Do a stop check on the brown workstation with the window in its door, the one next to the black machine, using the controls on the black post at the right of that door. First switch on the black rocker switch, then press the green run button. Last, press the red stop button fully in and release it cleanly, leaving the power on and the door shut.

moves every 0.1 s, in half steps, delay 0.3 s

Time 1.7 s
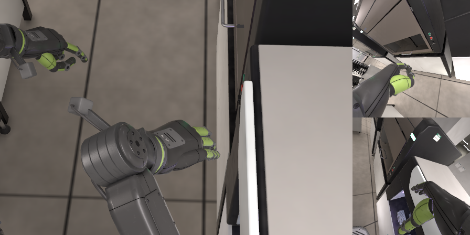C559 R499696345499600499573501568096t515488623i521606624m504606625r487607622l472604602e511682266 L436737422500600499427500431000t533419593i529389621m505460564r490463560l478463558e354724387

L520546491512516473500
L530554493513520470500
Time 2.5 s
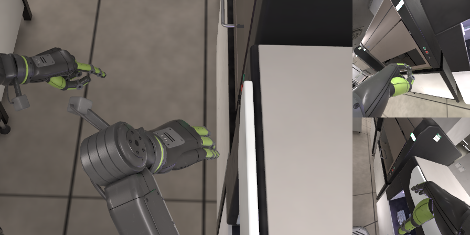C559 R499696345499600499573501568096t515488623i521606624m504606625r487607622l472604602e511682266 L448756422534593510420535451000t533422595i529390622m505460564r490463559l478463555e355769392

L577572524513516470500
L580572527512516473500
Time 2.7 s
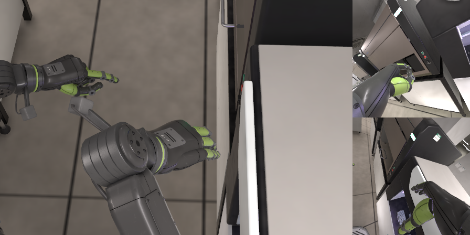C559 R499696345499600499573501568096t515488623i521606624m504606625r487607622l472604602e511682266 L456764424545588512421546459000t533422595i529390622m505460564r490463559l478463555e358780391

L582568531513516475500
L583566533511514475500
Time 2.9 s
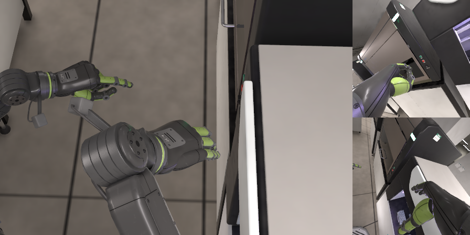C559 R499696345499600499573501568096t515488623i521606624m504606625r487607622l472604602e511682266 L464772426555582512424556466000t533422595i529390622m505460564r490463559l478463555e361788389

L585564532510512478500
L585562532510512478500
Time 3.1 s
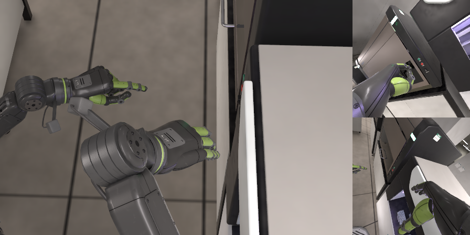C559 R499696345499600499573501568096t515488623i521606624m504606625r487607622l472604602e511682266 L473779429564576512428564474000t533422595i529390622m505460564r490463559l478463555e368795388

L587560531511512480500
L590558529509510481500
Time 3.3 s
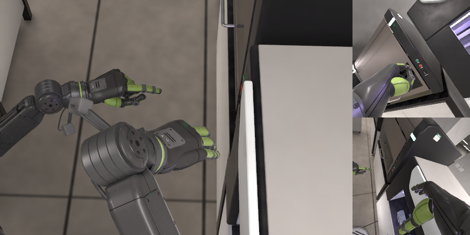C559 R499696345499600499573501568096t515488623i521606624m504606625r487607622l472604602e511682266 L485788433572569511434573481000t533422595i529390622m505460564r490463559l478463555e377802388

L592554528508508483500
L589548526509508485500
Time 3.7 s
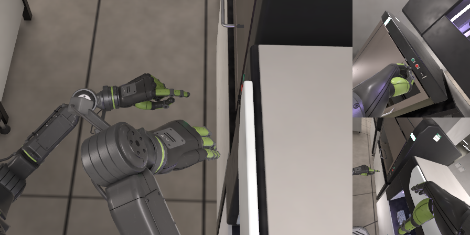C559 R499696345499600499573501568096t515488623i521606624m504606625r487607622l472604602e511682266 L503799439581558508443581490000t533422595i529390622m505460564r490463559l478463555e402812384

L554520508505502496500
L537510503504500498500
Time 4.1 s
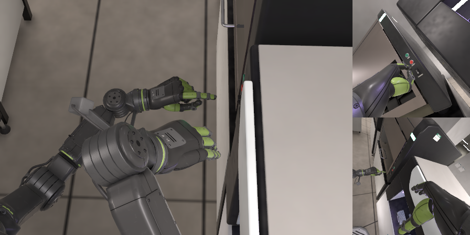C559 R500696345499600499573501568096t515488623i521606624m504606625r487607622l472604602e510682266 L520808443586551505449586496000t533422595i529390622m505460564r490463559l478463555e422809384

hold
hold
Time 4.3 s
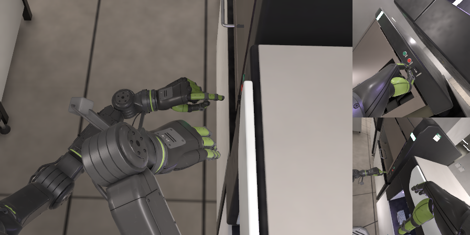C559 R499696345499600499573501568096t515488623i521606624m504606625r487607622l472604602e510682266 L523809443586550506450586497000t533422595i529390622m505460564r490463559l478463555e425808384

L499498498
hold
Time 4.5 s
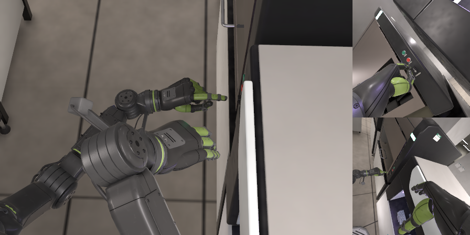C559 R499696345499600499573501568096t515488623i521606624m504606625r487607622l472604602e510682266 L524809443586550506450586497000t533422595i529390622m505460564r490463559l478463555e425807384

hold
hold
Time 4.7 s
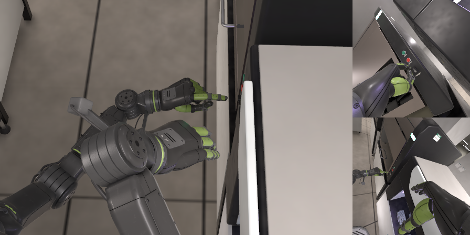C559 R499696345499600499573501568096t515488623i521606624m504606625r487607622l472604602e510682266 L524809443586550506450586497000t533422595i529390622m505460564r490463559l478463555e425807384

hold
L498494495
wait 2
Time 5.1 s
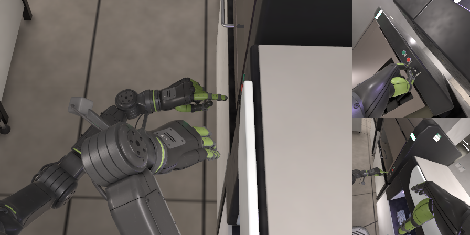C559 R499696345499600499573501568096t515488623i521606624m504606625r487607622l472604602e510682266 L524809443586550506450586497000t533422595i529390622m505460564r490463559l478463555e425807384

hold
L513496499
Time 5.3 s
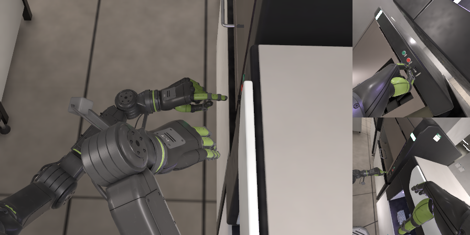C559 R499696345499600499573501568096t515488623i521606624m504606625r487607622l472604602e510682266 L524809443586550506450586497000t533422595i529390622m505460564r490463559l478463555e425808384

L523496498
L527498497
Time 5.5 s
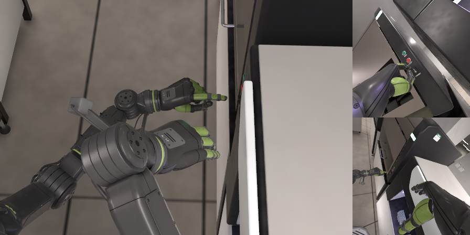C559 R499696345499600499573501568096t515488623i521606624m504606625r487607622l472604602e510682266 L524809443586550506450586497000t533422595i529390622m505460564r490463559l478463555e425808384

L527498497
L523498496
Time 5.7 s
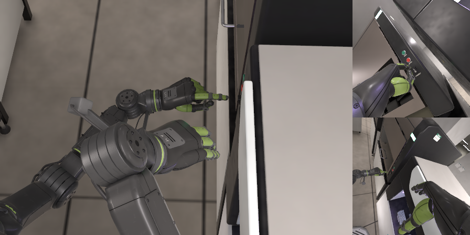C559 R499696345499600499573501568096t515488623i521606624m504606625r487607622l472604602e510682266 L526809443586550506450586497000t533422595i529390622m505460564r490463559l478463555e427806384

L516496497
L514496496
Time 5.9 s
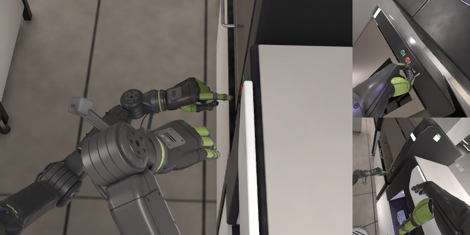C559 R499696345499600499573501568096t515488623i521606624m504606625r487607622l472604602e510682266 L530809443586550505450586497000t533422595i529390622m505460564r490463559l478463555e430805384

L514496496
Li500500499
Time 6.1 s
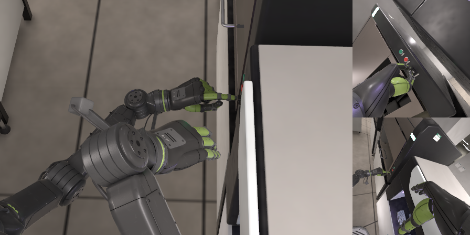C559 R499696345499600499573501568096t515488623i521606624m504606625r487607622l472604602e510682266 L531809443586550506450586497000t533422595i529390622m505460564r490463559l478463555e431804385

Li499499499
hold
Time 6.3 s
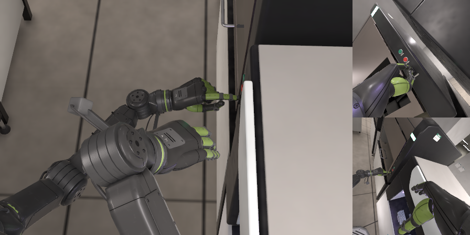C559 R499696345499600499573501568096t515488623i521606624m504606625r487607622l472604602e510682266 L532808443587550506450587497000t533422595i529391622m505460564r490463559l478463555e432803385

Li499500500
L503498497
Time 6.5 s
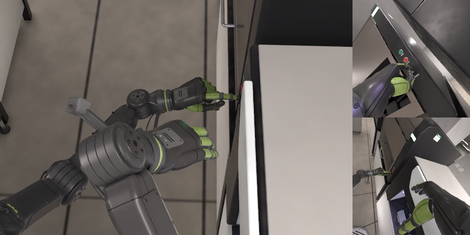C559 R499696345499600499573501568096t515488623i521606624m504606625r487607622l472604602e510682266 L532808443587550505450587497000t533422595i529391621m505460564r490463559l478463555e433803385

L489496496
L475490498i499500500
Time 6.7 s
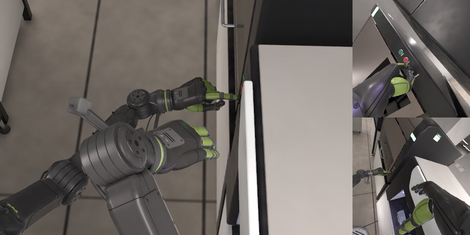C559 R499696345499600499573501568096t515488623i521606624m504606625r487607622l472604602e511682266 L532808443587549505451587497000t533422595i529391621m505460564r490463559l478463555e433803385

L469466499i500499500
L470440496
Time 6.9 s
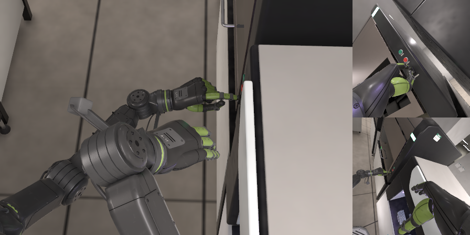C559 R500696345499600499573501568096t515488623i521606624m504606625r487607622l472604602e511682266 L531808443586550505450587497000t533422595i528391621m505460564r490463559l478463555e432804384

L480418496
L494412496
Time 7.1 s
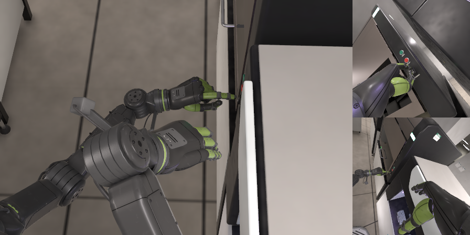C559 R500696345499600499573501568096t515488623i521606624m504606625r487607622l472604602e510682266 L529806443586550506450586497000t533422595i528391621m505460564r490463559l478463555e428805385

L509422496e498474525
L518442496e507476521
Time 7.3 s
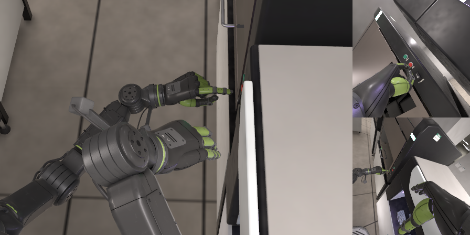C559 R499696345499600499573501568096t515488623i521606624m504606625r487607622l472604602e510682266 L526798443586551506450586497000t533422595i528390621m505460564r490463559l478463555e425805386

L524466496e518480511
L526482495
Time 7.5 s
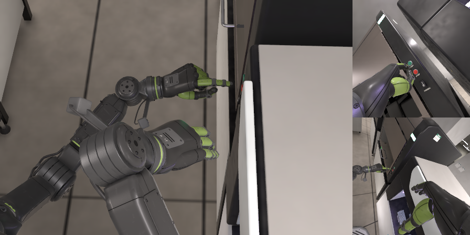C559 R499696345499600499573501568096t515488623i521606624m504606625r487607622l472604602e510682266 L527788443586551506450586497000t533422595i528390621m505460564r490463559l478463555e424803389

L526494495
L523496496
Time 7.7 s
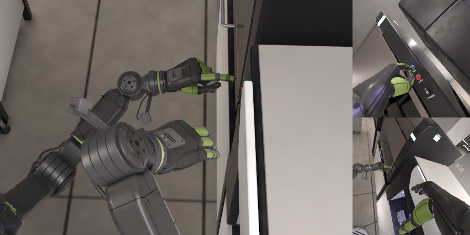C559 R499696345499600499573501568096t515488623i521606624m504606625r487607622l472604602e510682266 L530785443586551506449586497000t533422595i528390621m505460564r490463559l478463555e426801390

L514498496
hold
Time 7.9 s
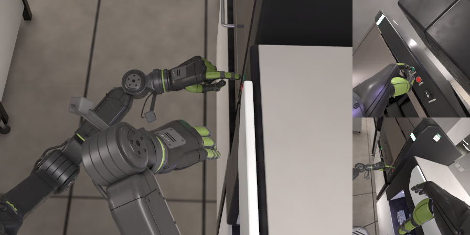C559 R499696345499600499573501568096t515488623i521606624m504606625r487607622l472604602e510682266 L532785443586550506450586497000t533422595i528390621m505460564r490463559l478463555e428799390

hold
hold
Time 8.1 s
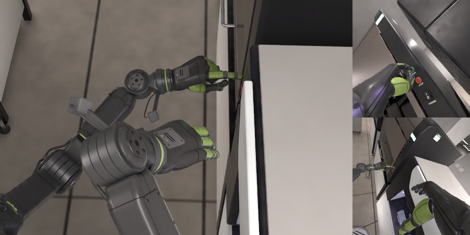C559 R499696345499600499573501568096t515488623i521606624m504606625r487607622l472604602e510682266 L533785443587550506450587497000t533422595i529391622m505460564r490463559l478463555e430799390

L491500495
L476504496
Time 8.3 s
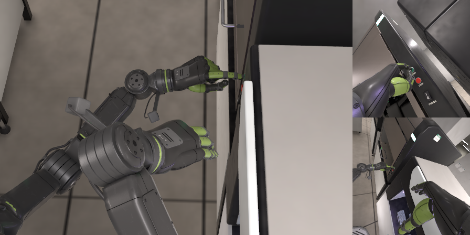C559 R499696345499600499573501568096t515488623i521606624m504606625r487607622l472604602e510682266 L533785443587549506451587497000t533422595i529391622m505460564r490463559l478463555e430799390

L469518499i500499500
L471534500
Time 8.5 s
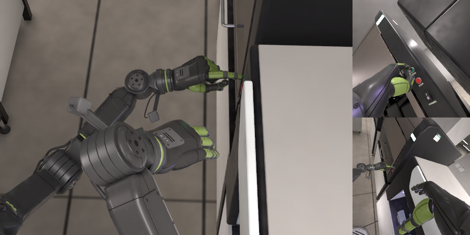C559 R499696345499600499573501568096t515488623i521606624m504606625r487607622l472604602e511682266 L532785443587549506451587497000t533422595i528391621m505460564r490463559l478463555e429799390

L486542498
L503544497i500501500
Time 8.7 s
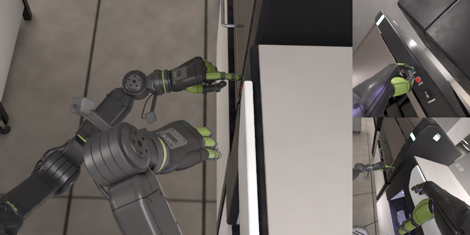C559 R500696345499600499573501568096t515488623i521606624m504606625r487607622l472604602e511682266 L529788443586550506450586497000t533422595i528390621m505460564r490463559l478463555e426801390

L518530496
L527514497
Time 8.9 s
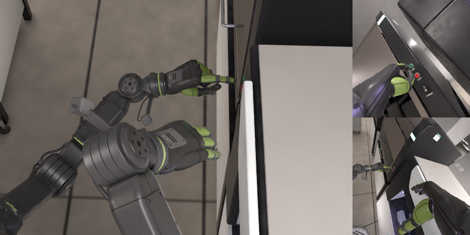C559 R499696345499600499573501568096t515488623i521606624m504606625r487607622l472604602e510682266 L528792443586550506450586497000t533422595i528390621m505460564r490463559l478463555e425803388

L529502496
L523498496
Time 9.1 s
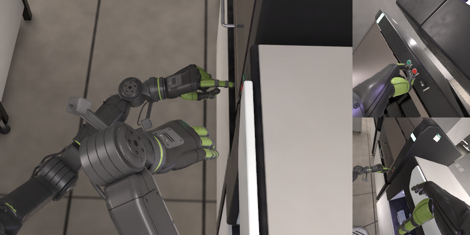C559 R499696345499600499573501568096t515488623i521606624m504606625r487607622l472604602e510682266 L529796443586550506450586497000t533422595i528391621m505460564r490463559l478463555e427804387

L511496495
L508498494i500499500
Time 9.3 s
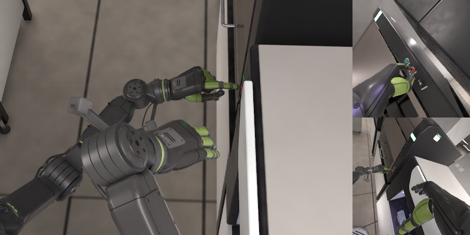C559 R500696345499600499573501568096t515488623i521606624m504606625r487607622l472604602e510682266 L532796443586550506450586497000t533422595i528391621m505460564r490463559l478463555e430802387

hold
Li500498499
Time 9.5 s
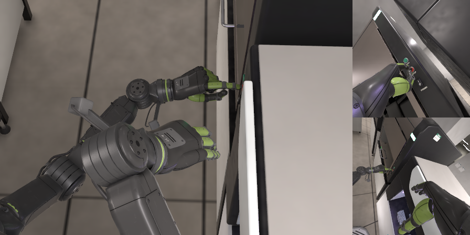C559 R499696345499600499573501568096t515488623i521606624m504606625r487607622l472604602e510682266 L533796443587550506450587497000t533422595i529392622m505460564r490463559l478463555e431802387

L505498496
L491498495i500497499
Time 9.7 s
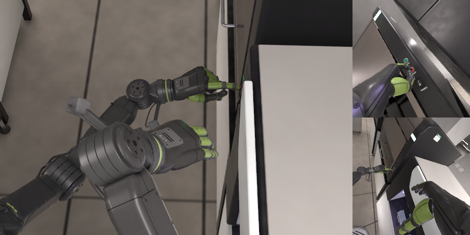C559 R499696345499600499573501568096t515488623i521606624m504606625r487607622l472604602e510682266 L533796443587550506451587497000t533422595i529392622m505460564r490463559l478463555e431802387

L474498496i500498500
L445498499i501498500
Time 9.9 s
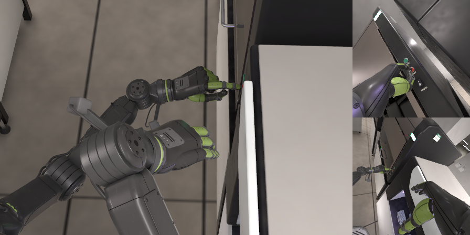C559 R499696345499600499573501568096t515488623i521606624m504606625r487607622l472604602e511682266 L533796443587549506451587497000t533422595i529392621m505460564r490463559l478463555e431802387

L419496500i500501500
L401496499e419526501
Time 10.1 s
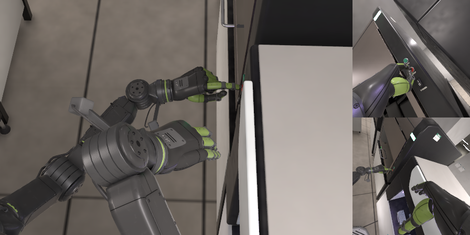C559 R500696345499600499573501568096t515488623i521606624m504606625r487607622l472604602e511682266 L531796443586550506450587497000t533422595i529389621m505460564r490463559l478463555e429803387

L396496499e416522499
L405498499e428516496
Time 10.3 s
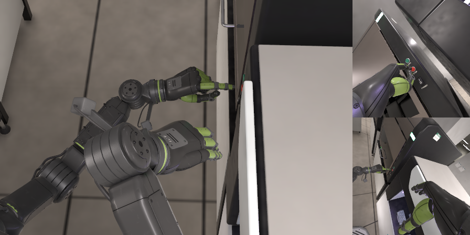C559 R500696345499600499573501568096t515488623i521606624m504606625r487607622l472604602e510682266 L520796444586550506450586497000t533422595i529390621m505460564r490463559l478463555e422806387

L423498500e445510494
L449498499e463504497
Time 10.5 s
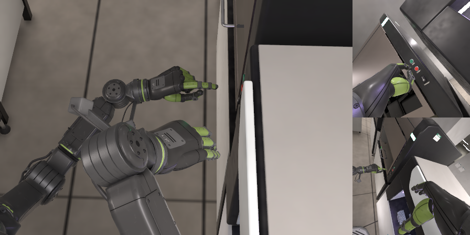C559 R499696345499600499573501568096t515488623i521606624m504606625r487607622l472604602e510682266 L509796444586550506450586497000t533422595i529390621m505460564r490463559l478463555e412809386

L471496498
L488498497
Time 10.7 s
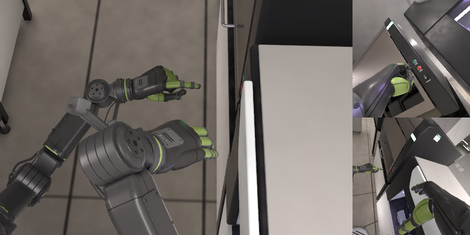C559 R499696345499600499573501568096t515488623i521606624m504606625r487607622l472604602e510682266 L503796444586550506450586497000t533422595i529390621m505460564r490463559l478463555e406810386

hold
L498496496
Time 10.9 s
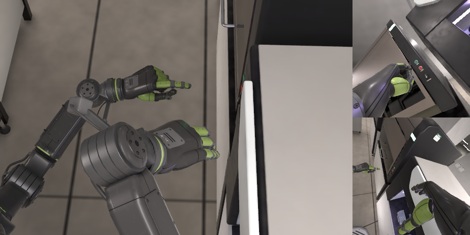C559 R499696345499600499573501568096t515488623i521606624m504606625r487607622l472604602e511682266 L499796445586550506450586496000t533422595i529390621m505460564r490463559l478463555e403811385

hold
hold
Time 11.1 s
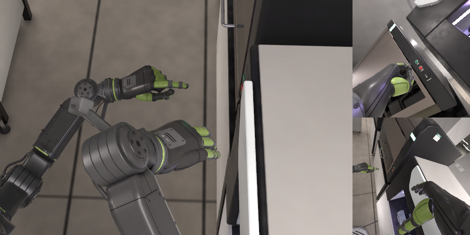C559 R499696345499600499573501568096t515488623i521606624m504606625r487607622l472604602e511682266 L499796444586550506450586497000t533422595i529390621m505460564r490463559l478463555e403811385

hold
hold
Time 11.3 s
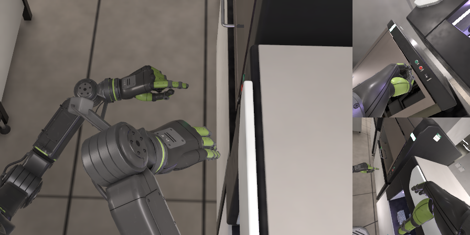C559 R499696345499600499573501568096t515488623i521606624m504606625r487607622l472604602e510682266 L498796444586550506450586497000t533422595i529390621m505460564r490463559l478463555e402811385

hold
hold
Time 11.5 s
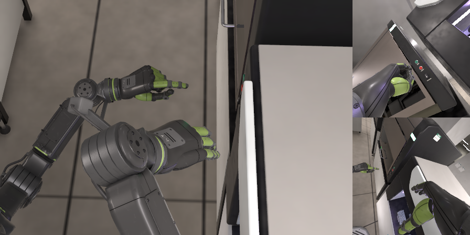C559 R499696345499600499573501568096t515488623i521606624m504606625r487607622l472604602e510682266 L498796444586550506450586497000t533422595i529390621m505460564r490463559l478463555e402811385

hold
hold
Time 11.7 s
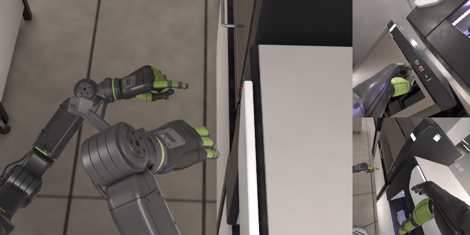C559 R499696345499600499573501568096t515488623i521606624m504606625r487607622l472604602e510682266 L499796444586550506450586497000t533422595i529390621m505460564r490463559l478463555e402811385

done
